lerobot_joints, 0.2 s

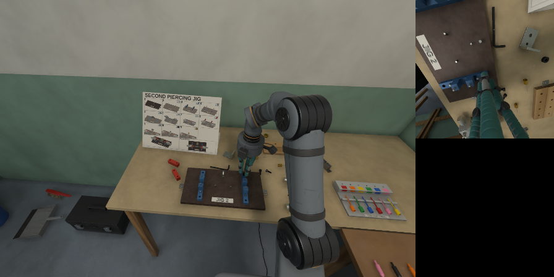R joints 14 -30 27 105 -15 57 -119, 557 58 64, 0 0 -100, 87 49 0, 17. Torso joints 669. Base. Camera 24 176 711, 75 7 -66, 9 -100 0
{"j1.pos": 14.5, "j2.pos": -30.3, "j3.pos": 26.7, "j4.pos": 104.7, "j5.pos": -15.1, "j6.pos": 56.9, "j7.pos": -118.8, "grip.pos": 13, "t1.pos": 668.8, "forward.pos": 0.0, "left.pos": 0.0, "turn_left.pos": 0.0}

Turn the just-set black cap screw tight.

{"j1.pos": 15.6, "j2.pos": -31.6, "j3.pos": 27.3, "j4.pos": 104.5, "j5.pos": -14.9, "j6.pos": 56.3, "j7.pos": -127.9, "grip.pos": 13, "t1.pos": 668.8, "forward.pos": -0.2, "left.pos": 0.0, "turn_left.pos": 0.0}
